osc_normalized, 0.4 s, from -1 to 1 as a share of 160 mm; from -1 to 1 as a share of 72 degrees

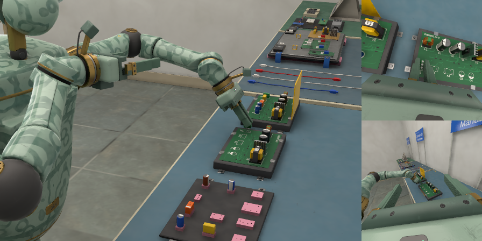R 373 60 1218, 41 91 -6, 91 -40 10, 110. L 538 522 908, 61 0 -79, 0 -100 0, 11. Base. Camera 827 -923 1541, -31 87 -40, 94 34 1

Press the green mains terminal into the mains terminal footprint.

[0.000, 0.000, 0.000, 0.000, 0.000, 0.000, -1.00, 0.002, -0.012, -0.001, 0.000, 0.000, 0.000, 1.00, 0.000, 0.000, 0.000]
